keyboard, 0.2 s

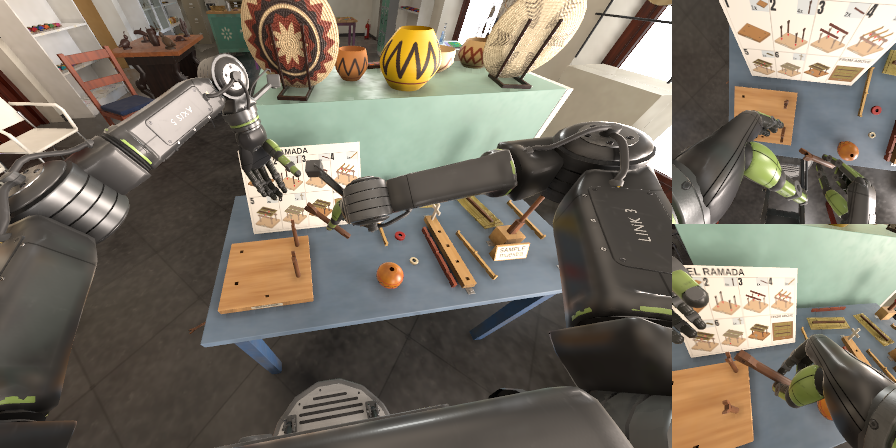R -7 410 375, -44 89 10, 41 10 91, 4, tips 15 32 124, 16 57 126, 6 45 63, -10 42 56, -21 39 53. L -112 324 425, 64 63 -44, 47 -77 -43, 96, tips 15 12 123, 21 -106 124, 4 -106 125, -13 -107 122, -28 -104 102. Base. Head -8 48. Camera 1419, 0 74 67, 100 0 0

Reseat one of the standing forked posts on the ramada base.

R> x4 L> d1 f17 w1 k3 q5 l5
